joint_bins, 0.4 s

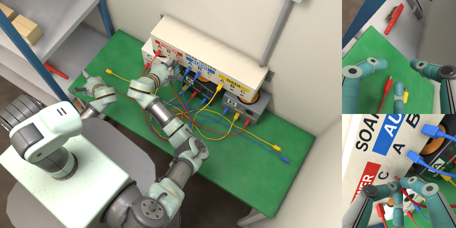R joints 45 -4 -75 91 19 -105 -75, 566 126 227, 86 8 -51, -51 -4 -86, 3, tips 0 -3 145, 9 4 147, -14 6 146. L joints -8 8 -1 108 -12 -108 -68, 339 444 68, 17 80 -57, 12 56 82, 45, tips 0 30 146, 27 -15 147, -26 -15 146. Torso joints 486. Base. Camera 60 -323 1372, 27 26 -93, 63 -77 -3

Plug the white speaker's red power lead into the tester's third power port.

129 127 126 123 122 132 131 7 128 128 128 128 128 127 129 128 127 128 128 128 127 128 128 128 81 128 128 128 128 128 128 128 128 128 128 128 128 128
